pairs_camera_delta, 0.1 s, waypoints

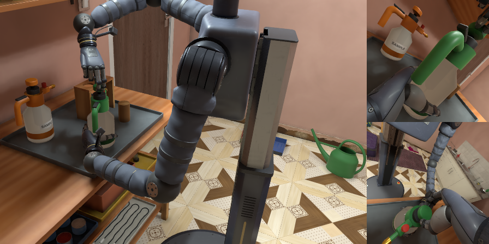R -307 -133 1195, -7 87 49, 45 47 -76, 32, tips 15 23 124, 24 69 125, 6 69 125, -10 42 56, -22 41 51. L -311 35 1292, 37 -24 90, 89 38 -26, 95, tips 15 3 125, 21 -111 119, 4 -102 127, -13 -102 123, -28 -105 101. Base. Camera 1558, 6 -87 -49

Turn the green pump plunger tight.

R: position x=-2 y=+1 z=+1 rotation rx=-2.6 ry=+30.2 rz=+17.4 grip=-14 thumb thumb_x=+6 thumb_y=+37 thumb_z=-14 index index_x=-2 index_y=-19 index_z=-6 middle middle_x=+0 middle_y=-18 middle_z=-7 ring ring_x=+0 ring_y=+0 ring_z=+0 little little_x=+0 little_y=+0 little_z=+0 | L: position x=+0 y=+0 z=+0 rotation rx=-0.2 ry=+0.0 rz=+0.0 grip=-14 thumb thumb_x=-1 thumb_y=-33 thumb_z=+1 index index_x=+1 index_y=+8 index_z=+3 middle middle_x=+1 middle_y=+25 middle_z=-2 ring ring_x=+1 ring_y=+6 ring_z=+1 little little_x=+0 little_y=+1 little_z=+1 | base forward=+0 left=+0 turn_left=+0.0
